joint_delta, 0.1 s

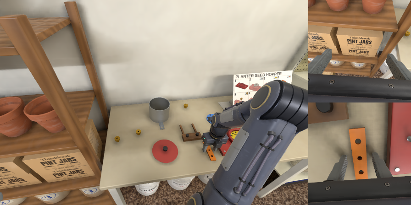R joints 41 19 -5 111 -21 37 167, 305 -477 878, 0 0 -100, -30 -95 0, 50. L joints 34 -31 -9 130 41 44 91, 329 341 1137, 80 -17 -57, -23 -97 -4, 110. Torso joints 524. Base. Camera 49 -36 1548, 70 -31 -64, -41 -91 0

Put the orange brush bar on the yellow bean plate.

R500506499500499494501500 B500500500
